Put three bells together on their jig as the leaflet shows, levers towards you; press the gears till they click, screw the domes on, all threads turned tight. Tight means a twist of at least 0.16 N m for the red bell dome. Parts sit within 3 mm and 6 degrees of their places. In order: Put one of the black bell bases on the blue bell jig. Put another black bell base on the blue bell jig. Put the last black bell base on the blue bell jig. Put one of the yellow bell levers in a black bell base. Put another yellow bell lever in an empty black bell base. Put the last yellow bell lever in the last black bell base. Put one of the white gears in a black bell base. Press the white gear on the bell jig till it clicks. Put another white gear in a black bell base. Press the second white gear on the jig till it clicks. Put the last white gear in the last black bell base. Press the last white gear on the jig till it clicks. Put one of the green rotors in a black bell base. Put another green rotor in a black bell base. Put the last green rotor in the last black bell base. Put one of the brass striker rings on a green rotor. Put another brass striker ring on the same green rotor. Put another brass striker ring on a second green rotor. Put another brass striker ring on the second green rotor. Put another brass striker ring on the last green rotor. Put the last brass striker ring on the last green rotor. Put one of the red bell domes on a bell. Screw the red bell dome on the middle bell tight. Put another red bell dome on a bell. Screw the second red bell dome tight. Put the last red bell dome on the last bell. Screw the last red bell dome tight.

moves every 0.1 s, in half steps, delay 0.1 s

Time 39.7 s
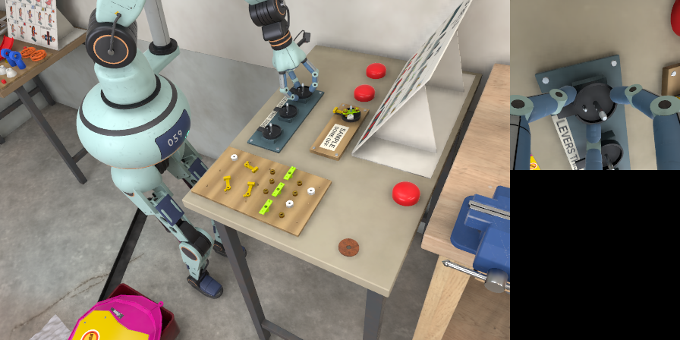C546 R505681498527596490529482406043t500469646i525513646m474513646e451543491

Rt500510497i494495498m509493497
Rt500504499i498498499m504497499
Rt500499500i501500500m499500500
Rt500497500i502501500m497501500
Rt500495500i504503500m496502500
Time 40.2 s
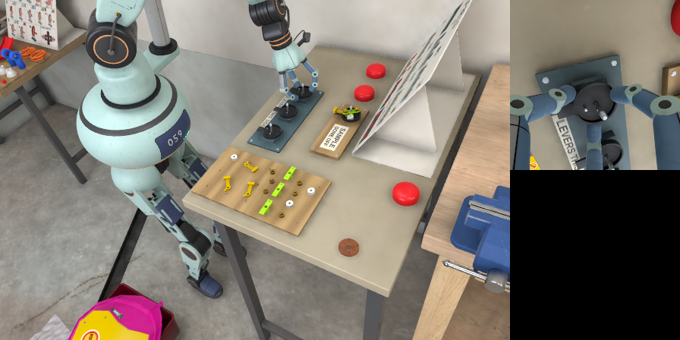C546 R505681498527596490528482406046t500467646i526513646m472514646e451543491

Rt500493500i508505500m493504500
Ri507505500m494504500
Rt500498501i505504501m496504501
hold
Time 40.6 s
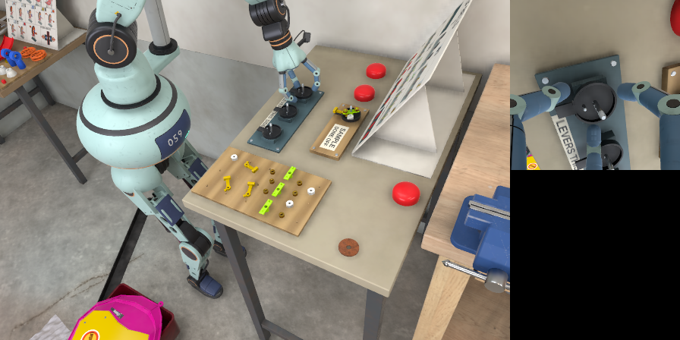C546 R506681498527596490528482406063t500461647i534519647m465519647e451543491

hold
hold
R503494499501502503500
R505488498501502507500
R504482495502502510500
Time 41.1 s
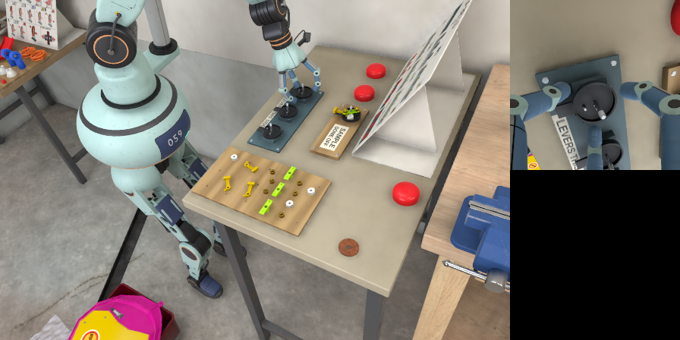C546 R506680497525596490528483406063t500461647i534520647m465520647e451543491

R504476497505502513500
R503464499507502521500
R502456501513500528500
R501462503516498527500
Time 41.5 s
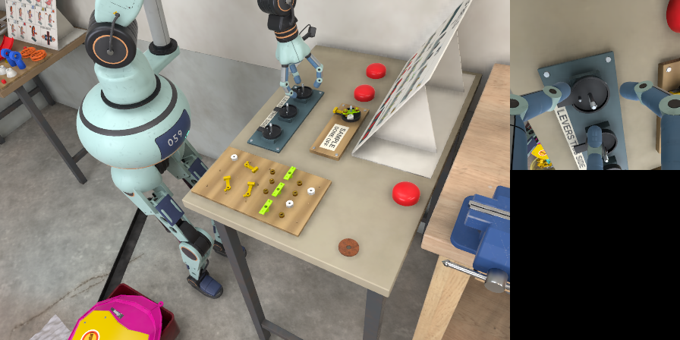C546 R506672497510599495529492405063t500461647i534520647m465520647e448541488

R504474502511500523500
R502486501506500514500
hold
R500500500
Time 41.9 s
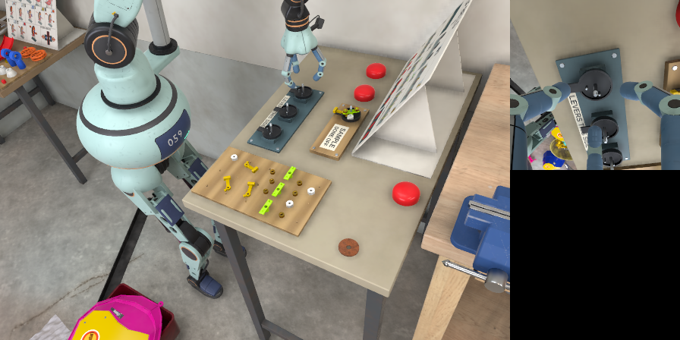C546 R506669497499600501530501404063t500461647i534520647m465520647e449541487

hold
hold
Rt500495501i504502501m497502501
Rt500484503i515508503m486508503
Rt500470502i526515502m474515502
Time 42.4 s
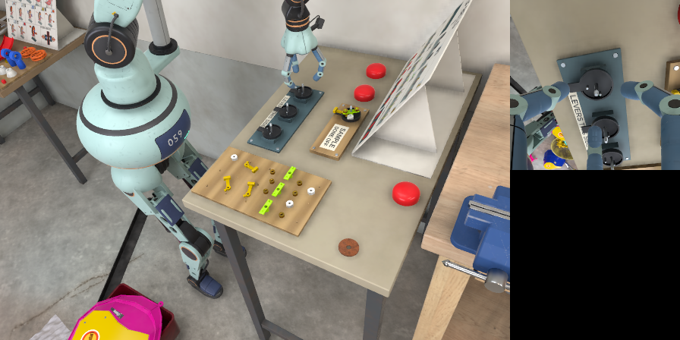C546 R506669497499600501530501404074t500455648i539522648m461522648e449541487

Rt500465499i530518499m472516499
Rt500476498i523514497m477514497
Rt500487497m487508497
Rt500494498
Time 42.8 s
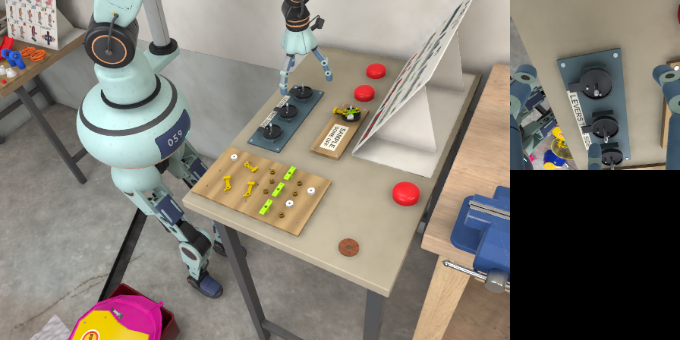C546 R506669497499600501529501404142t500420648i570540648m431540648e449541487

hold
hold
R500498500t500504500i497498499m502499499
R498494499t500513500i490494499m510494499
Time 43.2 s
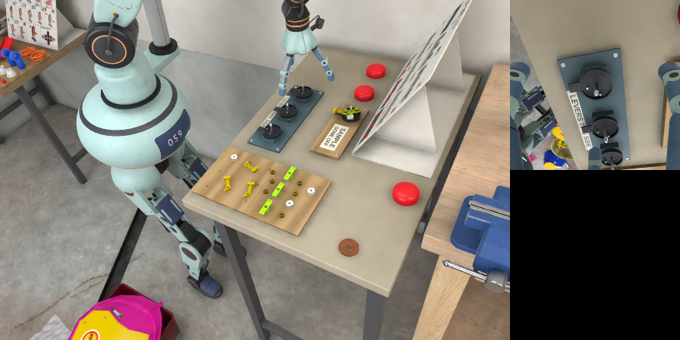C546 R506668497499600501530501404142t500420647i568540647m431540647e449541487

R497488496t500513500m510494500
R495484493t500510500i491494500m510494500
R490484484t500507500i490494500m510494500
R484486477t500505500i490494500m510494500
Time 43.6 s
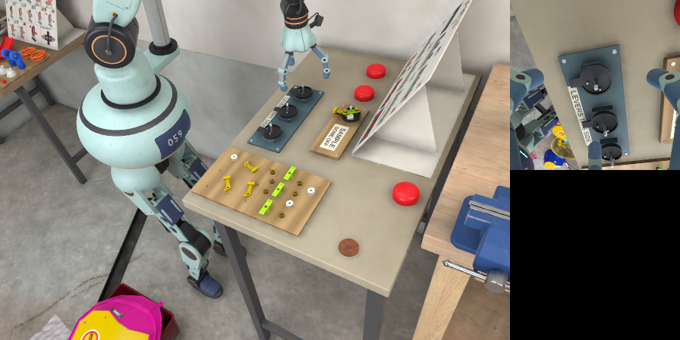C546 R505665495499600501529501404112t500434647i555532647m445532647e446539486

R479490470499502502500t500505500i490494500m510494500
R474492466t500506500i490494500m510494500
R469494458500502500500t500507500i490494500m510494500
R467494453500502500500t500508500i490494499m510494499
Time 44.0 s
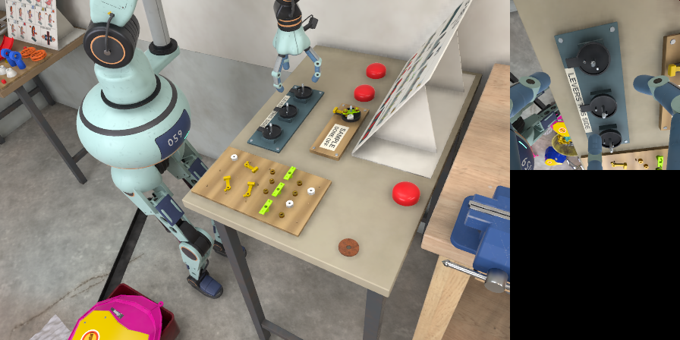C546 R499664486499600501528501404089t500442647i543525647m457524647e442536483

R466496450500504500500t500509500i490494495m510494494
R466496450t500509500i490494491m510494490
R464498450500504500500t500509500i488494488m511494488
R463498449t500511495i490495491m510494492
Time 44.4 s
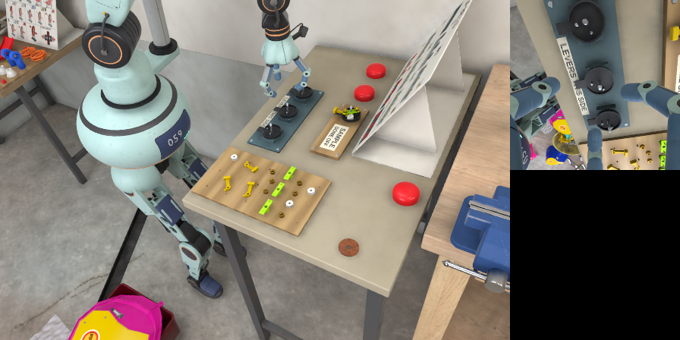C546 R492663477499600501526501403063t500452647i531517638m470517637e436533479

R463500449497502501500t500512491i491495495m510495496
R464500450497504501500t500512488i492495498m509495498
R466500450t500512490i493496499m506497499
R465502448500502500500t500509494m505497499
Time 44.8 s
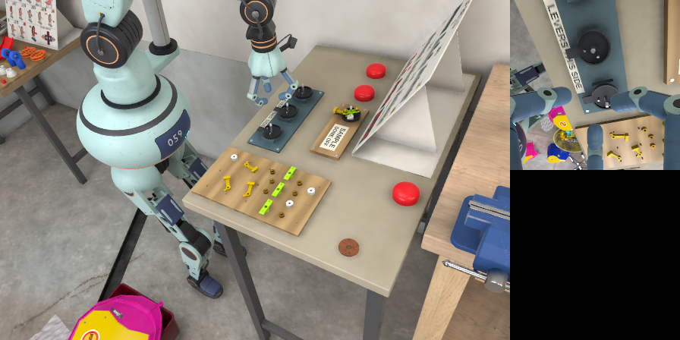C546 R484663465499600500524501403036t500468635i520512633m480512633e431531475

R463502447500504500500t500507498i496497500m504497500
R464502450t500505500i496498500
R466502450499504502500t500505500m502499500
R464504450t500507500
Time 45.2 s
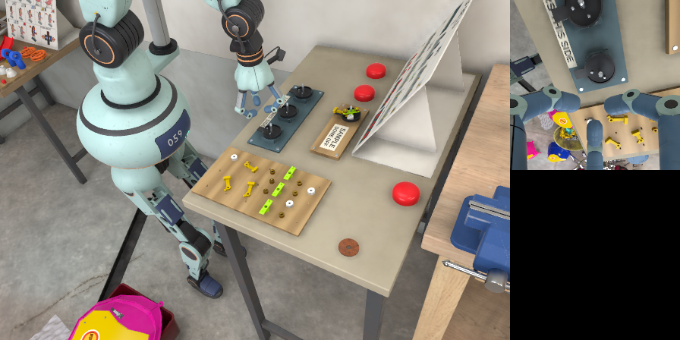C546 R475663452499600501521501402024t500477633i516509633m484509633e428530471

R464504450500502500500t500503499i498499499m503499499
R464506450498504499500t500506497i493496495m508496495
R464508450t500501499i498499499m502499499
R466510450499502502500t500504499i496497498m504497498
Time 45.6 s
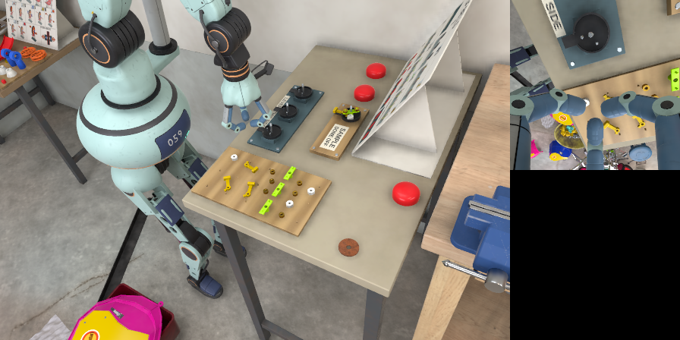C546 R467665441500600501519501402014t500482631i512507630m489507630e425530468

R468518451499504502500t500500502i504502503m496502503
R469526454
R470530457498502499500
R471530459498504499500
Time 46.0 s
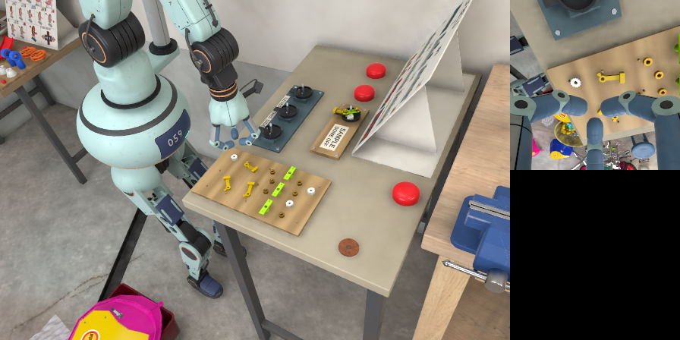C546 R461670432500600501517501401018t500482633i515508632m486508633e427533461

R475528464
R478526467500502500500
R482526473
R485524480
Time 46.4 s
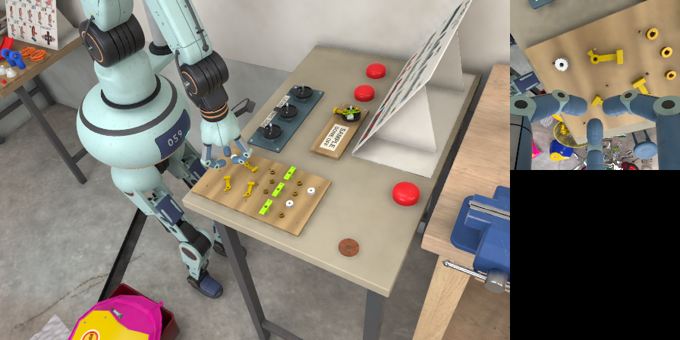C546 R456677424500600501515501401019t500482633i515509633m485509633e429536454

R491522487
R495518493
R496512498
R498508499
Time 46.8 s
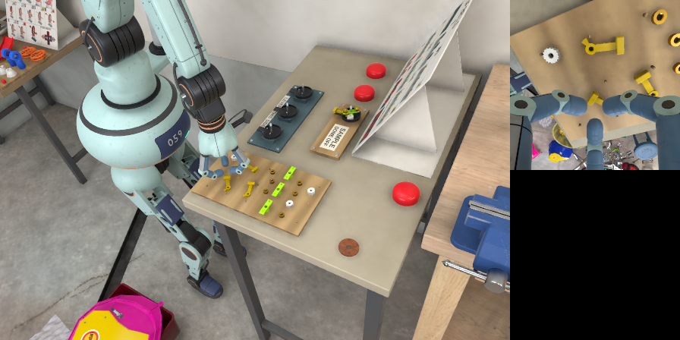C546 R455680423500600501515501401019t500482633i515509633m485509633e431538451

R500504500
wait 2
R500500500
R498504499
R499508497500502500500
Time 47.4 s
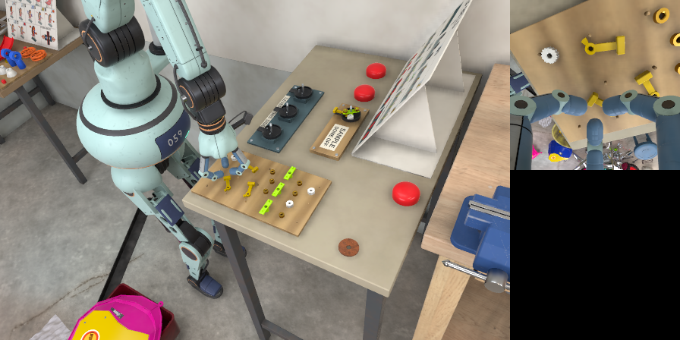C546 R455680422500600500515500401019t500482633i515509633m485509633e431539451

R499512497
R497512496
R496510498
R498510499500502500500
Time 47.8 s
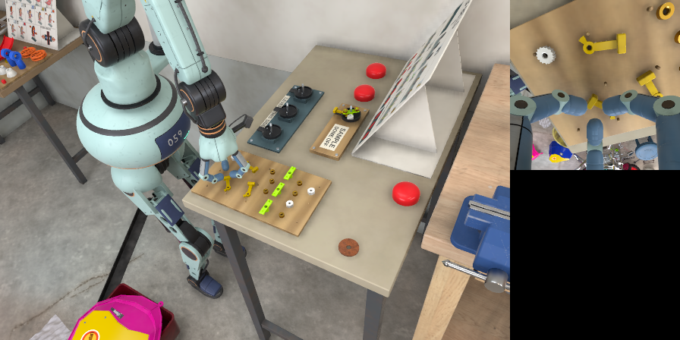C546 R454683422500600500514500401019t500482633i515509633m485509633e432540449

R498512499
R498512499
R500510500
R500510500
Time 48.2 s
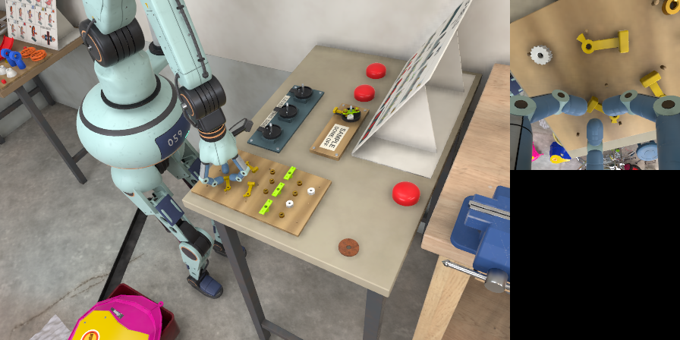C546 R454685422500600501513501401019t500482633i515509633m485509633e434542447

R500512500
R500512500
R500510500
R500500500
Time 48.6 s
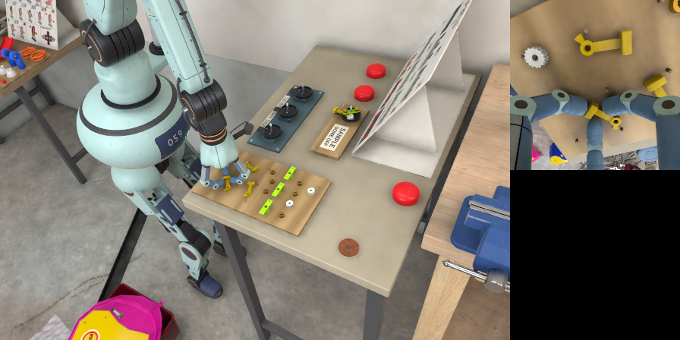C546 R454688422500600501513501401019t500482633i515509632m485508632e435543446

Rm499501500
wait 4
Rt500502500i499500500m501500500
Rt500505500i496498500m504498500
Rt500505500
R500502500t500505500i496497500m504497500
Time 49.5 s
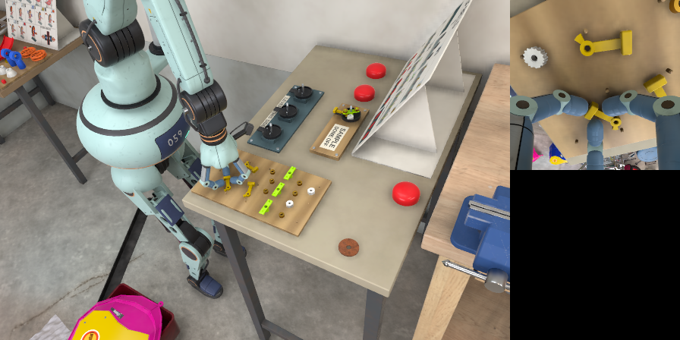C546 R454688422500600501513501401013t500486633i513507633m487508633e435543446

Rt500502500i496497500m504497500
Rt500502498i496498497m504498497
Rt500506494i491495492m509494492
Rt500511491i486492487m514492487
hold
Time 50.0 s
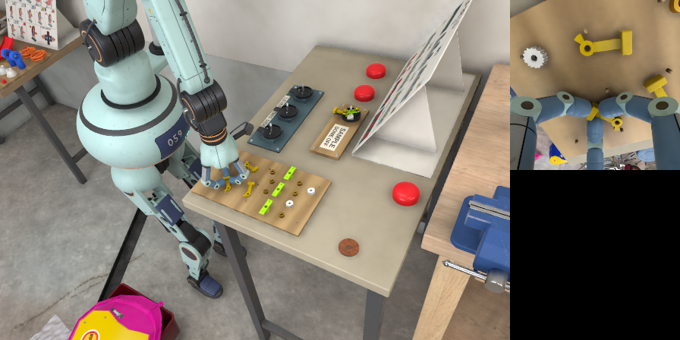C546 R454688422500600500513501401010t500487632i511506632m488507632e435543446

hold
hold
R500502500
hold
hold
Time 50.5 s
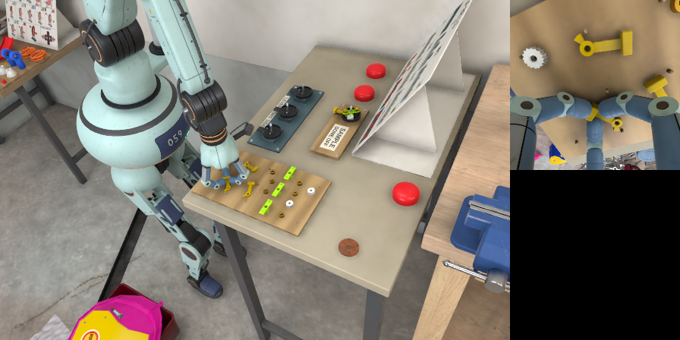C546 R454688422500600500513500401010t500487632i511506632m488507632e435543446

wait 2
R500492500
R501478503
R507464512500498500500
R517454530500492500500
